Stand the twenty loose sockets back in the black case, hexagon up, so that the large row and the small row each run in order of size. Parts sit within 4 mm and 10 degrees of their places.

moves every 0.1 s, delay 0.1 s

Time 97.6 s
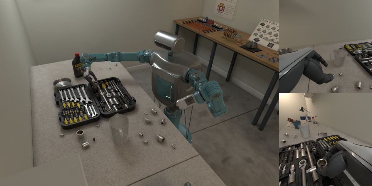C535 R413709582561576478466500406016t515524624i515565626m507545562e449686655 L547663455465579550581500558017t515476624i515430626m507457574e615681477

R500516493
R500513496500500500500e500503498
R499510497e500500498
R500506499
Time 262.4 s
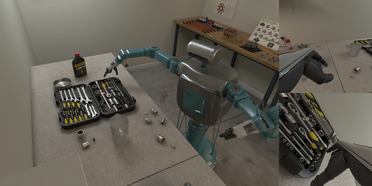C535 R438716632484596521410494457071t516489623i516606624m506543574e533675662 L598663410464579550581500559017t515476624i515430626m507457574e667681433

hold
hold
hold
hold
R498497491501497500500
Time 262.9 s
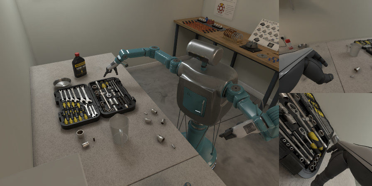C535 R438716632484596521410494457072t515488623i515606624m506543574e533675662 L598663410464579550581500559017t515476624i515430626m507457574e667681433

R496493482502493501500
R493492474503490501500
R492494468505487502500t500502501i499492502
R491497462506485503500t500508502i500486502
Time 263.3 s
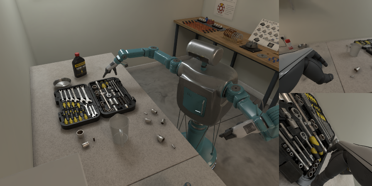C535 R436714625480596522415494447071t515488623i515606624m506543574e528675659 L598663410464579550581500559017t515476624i515430626m507457574e667681433

R491499458506484503500t500511501i500484501
R490500456505483504500t500512501i500488500
R490501456505482504500t500511500i500490500
R490501456505482504500t500510500i500488500
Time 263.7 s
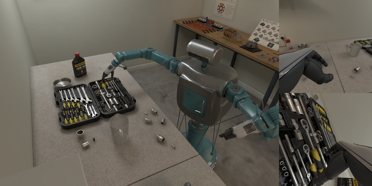C535 R432713607470592524430496428051t515500625i515588625m506543574e520675652 L598663410464579550581500559017t515476624i515430626m507457574e667681433

R490501456505483505500t500510500i500488500
R489500456504483506500t500510500i500496500
R490500456504483506500t500510500i500496500
R490501457504483506500t500498500i500499500
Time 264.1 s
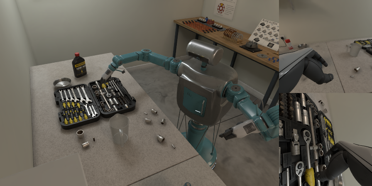C535 R427714588458588521451497413034t515512625i515577626m506543574e512676643 L598663410464579550581500559017t515476624i515430626m507457574e667681433

R490501457503483506500t500500499i500493499m500500499
R490501457503483506500t500500499i500499500m500500501
R490501457503482506500t500504500
R489501457502482507500t500505500e485500472
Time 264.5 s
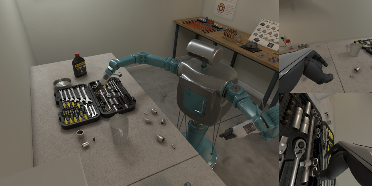C535 R423714570446583513474499403030t515513624i515574625m506543574e505678632 L598663410464579550581500559017t515476624i515430626m507457574e667681433

R489501458501483507500t500502500i500499500
R490500460501484507500t500505499i500494499m500500498
R491501463501485506500t500501500i500499500m500501500
R493501469500488505500t500502500i500502500
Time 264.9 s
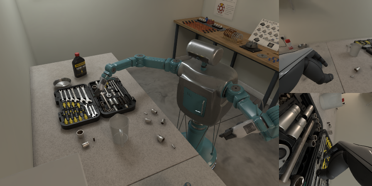C535 R418714552437577501499500400025t515518624i515572625m506543574e500679620 L598663410464579550581500559017t515476624i515430626m507457574e667681433

R494500477500491504500m500500501
R497500488500495503500i500502500
R499500496
hold
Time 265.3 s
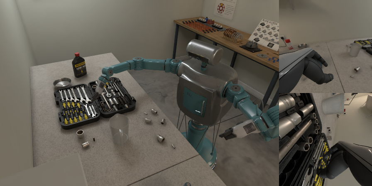C535 R416714543433574493510500400026t515518624i515575625m506543574e499680615 L598663410464579550581500559017t515476624i515430626m507457574e667681433

R500500500
hold
B501498504
B502494514
B504487527
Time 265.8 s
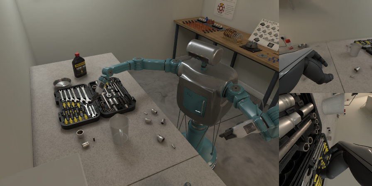C535 R416714542433574493510500401026t515519624i515575625m506543574e497680613 L599663410464579549580500560017t515476624i515430626m507457574e668681434

B506481541
B509476553
B510472562
B511469568
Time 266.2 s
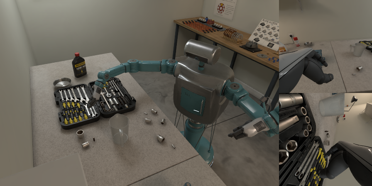C535 R414714517435574484524500403026t515519624i515575625m506543574e482680597 L613663411457579544571500570017t515476624i515430626m507457574e679681446

B512467571
B512467571
B512469568
B510473562
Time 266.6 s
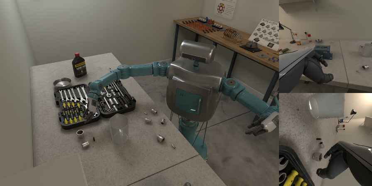C535 R416714478440574470544500410026t515519624i515575625m506543574e466680571 L634663418449579534555500584017t515476624i515430626m507457574e691681466

B508477552
B506481541
B505487528
B502494513
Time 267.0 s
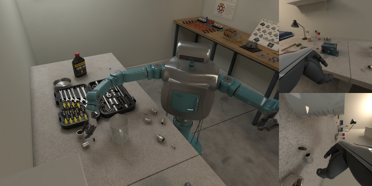C535 R423714452445574462557500418026t515519624i515575625m506543574e459680553 L647663425444579525541500591017t515476624i515430626m507457574e696681479

hold
hold
hold
hold
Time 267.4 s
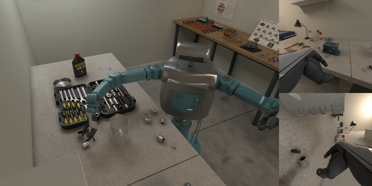C535 R424714450446574461558500419026t515519624i515575625m506543574e459680553 L648663425444579525540500591017t515476624i515430626m507457574e696681480

hold
hold
R498508502500501500500
R497517503
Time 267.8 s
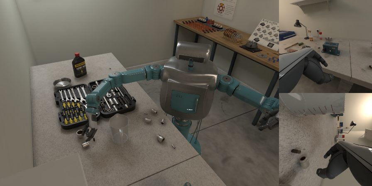C535 R424715450445574461558500418026t515519624i515575625m506543574e459680553 L648663425444579525540500591017t515476624i515430626m507457574e696681480

R496524504500502500500
R496525504
R497523503
R498519502
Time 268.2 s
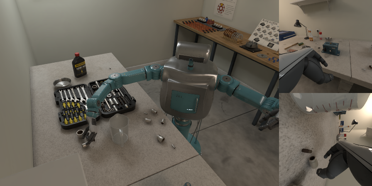C535 R422725451445574462556500417026t515519624i515575625m506543574e459684554 L648663425444579525540500591017t515476624i515430626m507457574e696681480

R500514501500501500500
R500511500
R500508500
R500506500
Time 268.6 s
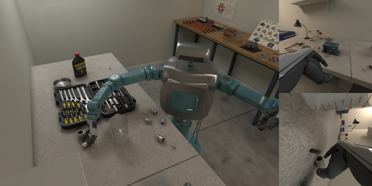C535 R422730452444574463556500417026t515519624i515575625m506543574e459686554 L648663425444579525540500591017t515476624i515430626m507457574e696681480

R500505500
hold
R500502500
hold
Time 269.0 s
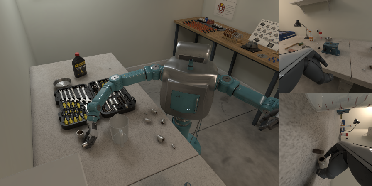C535 R422732452444574462556500417026t515519624i515575625m506543574e460687554 L648663425444579525540500591017t515476624i515430626m507457574e696681480

Rt500505500i500495500
hold
Ri500495500
Rt500504500i500495500
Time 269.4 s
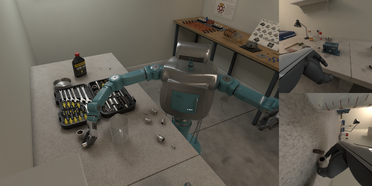C535 R422732452444574462556500417019t516523624i515571625m506543574e460687554 L648663425444579525540500591017t515476624i515430626m507457574e696681480

Ri500495500
Rt500503500i500495500
Rt500503500i500495500
Rt500504500i500495500
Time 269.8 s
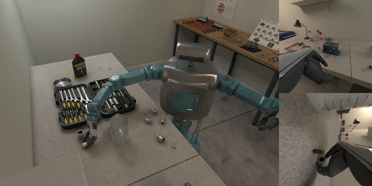C535 R422732452444574462556500417014t516526624i515566626m506543574e460687554 L648663425444579525540500591017t515476624i515430626m507457574e696681480

Rt500502500i500497499
Rt500507498i501492497m500500498
Rt501513496i502486495m500500497
Rt501515496i502485496
Rt501516496i502486496m500500497
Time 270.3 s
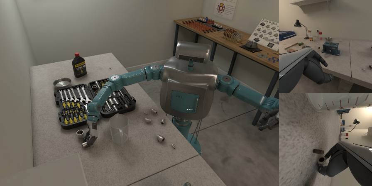C535 R422732452444574463556500417012t516526624i515564625m506543572e460687554 L648663425444579525540500591017t515476624i515430626m507457574e696681480

Rm500500497
Rm500500497
Rm500500497
hold
R500499500m500500497
R501495500
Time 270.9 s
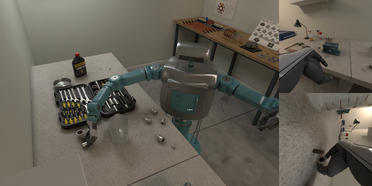C535 R422732452444574462556500417012t516527624i515564625m507544568e460687554 L648663425444579525540500591017t515476624i515430626m507457574e696681480

R501490500m500500497
R501484500
R501478500
R502469500m500501498
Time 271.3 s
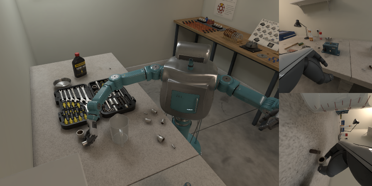C535 R422727452444574462556500417012t516527624i515564625m507544564e459685554 L648663425444579525540500591017t515476624i515430626m507457574e696681480

R505460500e498482502
R508452499500501500500e498479501
R512448498500501499500e500479501
R519450496500502498500
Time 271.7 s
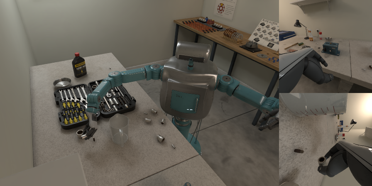C535 R425709451444574463555500416012t516527624i515564625m507545563e459677555 L648663425444579525540500591017t515476624i515430626m507457574e696681480

R526451494499503498500
R533457492499503496500
R538462489500503495500
R542469488501503493500
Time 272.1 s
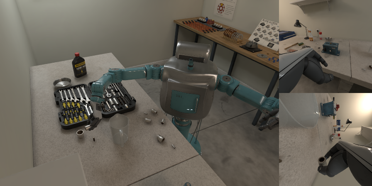C535 R436690449446576464552496414012t516527624i515564625m507545563e460670552 L648663425444579525540500591017t515476624i515430626m507457574e696681480

R546473489501503492500
R549478490501503490500e507484486
R551482491501503489500
R552486494502504489500
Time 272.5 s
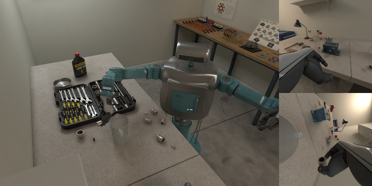C535 R456680445455583468547492412012t516527624i515564625m507545563e463664546 L648663425444579525540500591017t515476624i515430626m507457574e696681480

R552490497502504490500
R553495500502504490500
R553500504502504491500
R552506509502504493500
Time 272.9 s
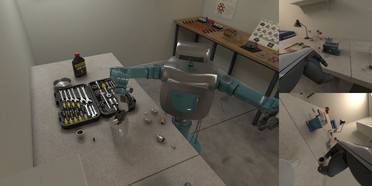C535 R479677444465590473540488409012t516527624i515564625m507545563e465662541 L648663425444579525540500591017t515476624i515430626m507457574e696681480

R550511514502505496500e502495498
R546518520502505500500
R542524525502505504500
R534531529502506508500
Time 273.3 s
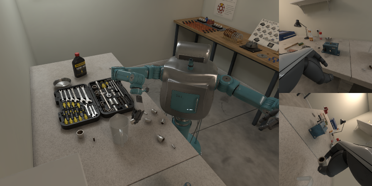C535 R499682451466591477533489406012t516527624i515564625m507545563e466661541 L648663425444579525540500591017t515476624i515430626m507457574e696681480

R528537531502506511500
R522541531502506514500
R517543530502506515500
R513543526501506514500e509507482
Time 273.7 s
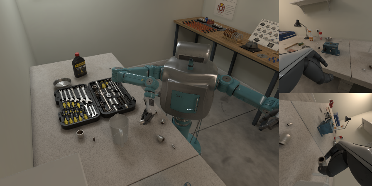C535 R509698464449584482526496404012t516527624i515564625m507545563e468664536 L648663425444579525540500591017t515476624i515430626m507457574e696681480

R511541521501505512500
R509535514501504509500
R507528509501503505500
R504516504
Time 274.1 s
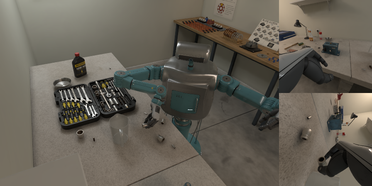C535 R513714472436576487520500402012t516527624i515564625m507545563e472668529 L648663425444579525540500591017t515476624i515430626m507457574e696681479

R502506502
R501500500500500500500
R500499500
hold
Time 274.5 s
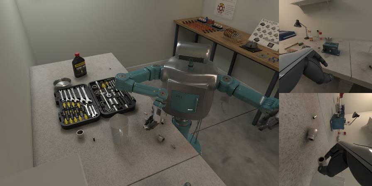C535 R514716473435575487519500402012t516527624i515564625m507545563e472669528 L648663425444579525540500591017t515476624i515430626m507457574e696681479

B497498500
B489490499
B479479498
B469469498
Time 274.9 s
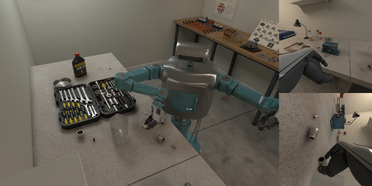C535 R511716479435575488519500402012t516527624i515564625m507545563e470669534 L646663430444579525541500591017t515476624i515430626m507457574e693681485

B463463498
B461461498
B463463498
B469469498
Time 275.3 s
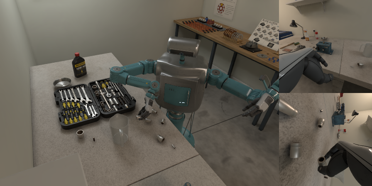C535 R500716501435575488519500402012t516527624i515564625m507545563e459669556 L634663452444579525541500591017t515476624i515430626m507457574e682681505

B478479499
B490490500
hold
hold
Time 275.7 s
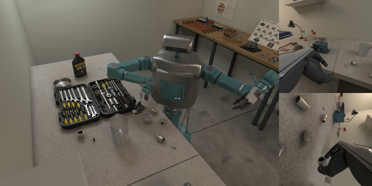C535 R496716509435575488519500402012t516527624i515564625m507545563e455669564 L630663460444579525541500591017t515476624i515430626m507457574e678681513

hold
hold
hold
hold
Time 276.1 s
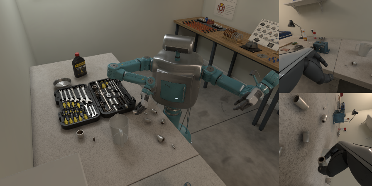C535 R496716508435575488518500402012t516527624i515564625m507545563e455669564 L630663459444579526541500591017t515476624i515430626m507457574e678681513

R501502500
R501506501
R501516501
R501524501
R501524500
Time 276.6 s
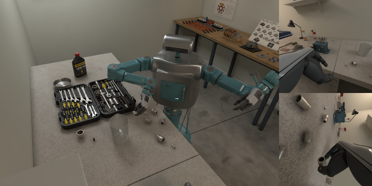C535 R497721509435575488518500402012t516527624i515564625m507545563e456673563 L630663459444579526541500591017t515476624i515430626m507457574e678681513

R501519500
R500514500
R500512500
R500509500
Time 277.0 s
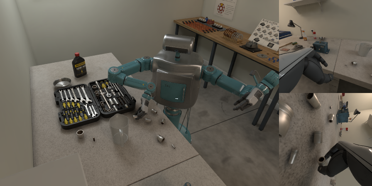C535 R497728509435575488518500402012t516527624i515564625m507545563e456677562 L630663459444579526541500591017t515476624i515430626m507457574e678681513

R500507500
R500504500
R500503500
hold
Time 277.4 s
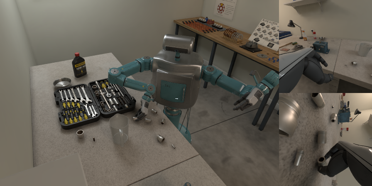C535 R497731509435575488518500402012t516527624i515564625m507545563e456678562 L630663459444579526541500591017t515476624i515430626m507457574e678681513

hold
R500501500t500511497i501490497
Rt500504499i500496499
Rt500499500i500501500
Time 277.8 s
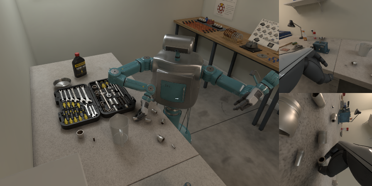C535 R497731509435575488518500402012t515527624i515564625m507545563e456678562 L630663459444579526541500591017t515476624i515430626m507457574e678681513

Rt501499500
Rt501498500i501502500
Rt501498500i501502500
Rt500494500i500507500m500500502
Rt500493500i500508500m500499506
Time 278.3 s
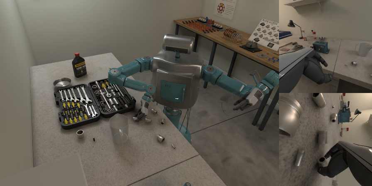C535 R497732509435575488518500402017t515524624i516567625m507545563e456679562 L630663459444579526541500591017t515476624i515430626m507457574e678681513

Rt500495500
Rm500500506
Rm500500506
hold
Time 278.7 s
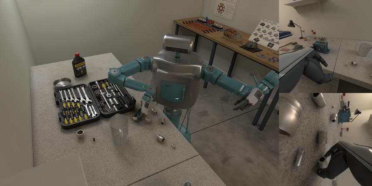C535 R497732509435575488518500402025t515519624i516574625m507544570e456679562 L630663459444579526541500591017t515476624i515430626m507457574e678681513

hold
R500490500m500500502e500491500
R499480500500500498500e497485504
R497474500501500494500
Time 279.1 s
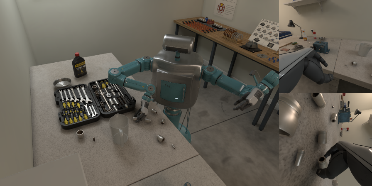C535 R497729509435575488519500402026t515518624i516575625m507544574e456675563 L630663459444579526541500591017t515476624i515430626m507457574e678681513

R495475500502500489500
R492482499503500485500
R491491498503500483500
R490496498503500482500
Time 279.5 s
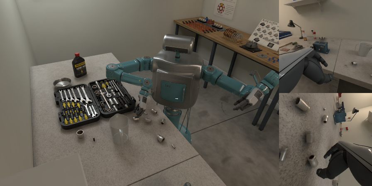C535 R495721509449585491519500402026t515518624i516575625m507544574e449672572 L630663459444579526541500591017t515476624i515430626m507457574e678681513

R490498499503500482500
R490499499503500482500
R490500498503500482500
R490499498503500481500
